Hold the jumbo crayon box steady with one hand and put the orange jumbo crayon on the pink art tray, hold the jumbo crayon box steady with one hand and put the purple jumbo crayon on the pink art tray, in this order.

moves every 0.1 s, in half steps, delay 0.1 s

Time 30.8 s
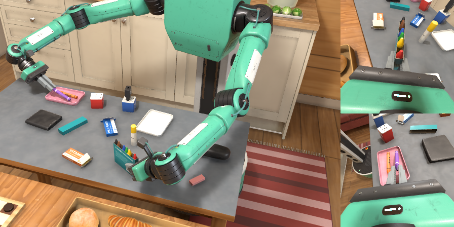C536 R379705575575557466458500409009e398654664 L470706463442554561573500568016e562670501

R504528499
R506518500
R504510501
R504506501500500500515
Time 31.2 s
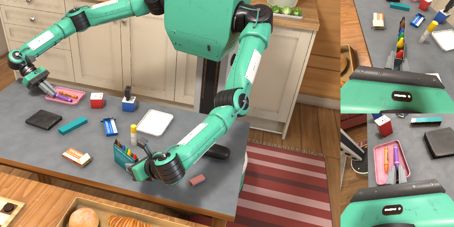C536 R380711575575558467459500409008e398656663 L470706463442554561573500568016e562670501

R504502501500500500509
hold
hold
hold
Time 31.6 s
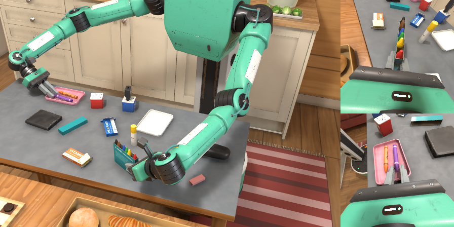C536 R380712575575557467459500409017e398656663 L470706463442554561573500568016e562670501

hold
hold
hold
R504498501
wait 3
R504494501 L502500501499500502535
R504490501
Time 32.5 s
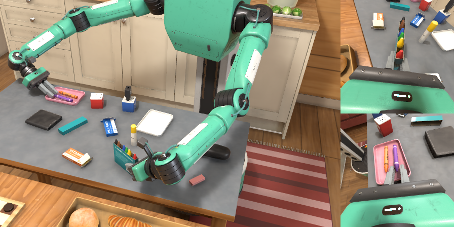C536 R380712575575558467459500409017e398656663 L470706463442554561573500568016e562670501

R504480501 L504502501
R504472501
R504468501
R504466499
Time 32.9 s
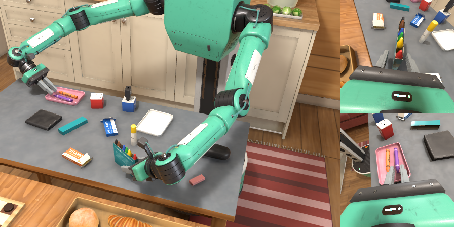C536 R380707576575558467459500409017e398655664 L470706463442554561573501568051e563670501

R500462500 L505496497
R497460503 L511492491
R492460506 L521484481
R487460508500500500533 L527478473
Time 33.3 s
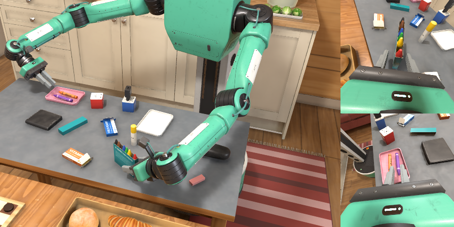C536 R379699576575558467459500409017e398652666 L472705462442554561573501568051e563670501

R480462510 L533468468
R477464514 L535460467
R477464514 L533450468
R475464513 L530440470
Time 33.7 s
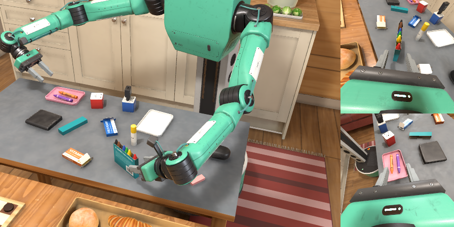C536 R373691578575558467459500409050e397649665 L478697455442554561573501569051e565665497

R477468514 L527442475
R479472512 L522444477
R487480508 L516460484
R494486505 L511474491
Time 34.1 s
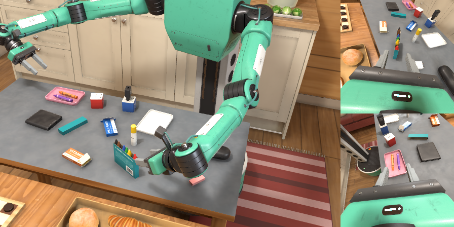C536 R368684581575557467459500409050e396647664 L483684449442554561573501569051e567657494

R499494502 Le477494505
L504498499
hold
hold
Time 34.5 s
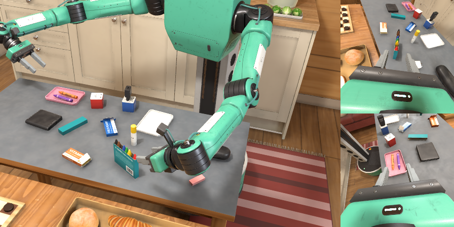C536 R367683581575557467459500409050e396646663 L484682449442554561573500569051e567656493

hold
hold
hold
hold
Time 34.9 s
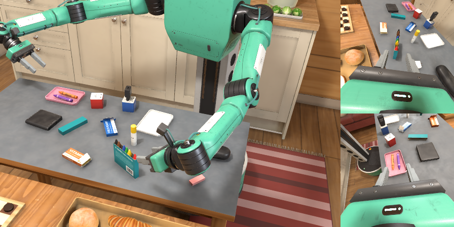C536 R367683581575558467459500409050e396646663 L484682449442554561573501569051e567656493

hold
hold
hold
hold
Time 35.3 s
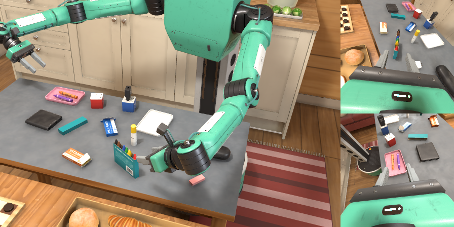C536 R367683581575558467459500409050e396646663 L484682449442554561573501569051e567656493

done
